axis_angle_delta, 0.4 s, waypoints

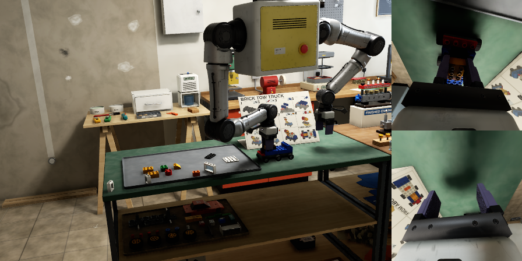R 141 -401 922, 0 0 -100, -98 19 0, 77. L 161 -68 889, 0 0 -100, 98 -19 0, 31. Camera -1247 892 1436, 89 -37 -26, -40 -92 -6

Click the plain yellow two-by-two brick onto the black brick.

right position: 0.0 0.0 0.0; rotation: 0.05 0.24 -0.97 0.2
left position: 0.0 0.1 -0.4; rotation: 0.99 0.14 -0.05 0.7; gripper: 0.0
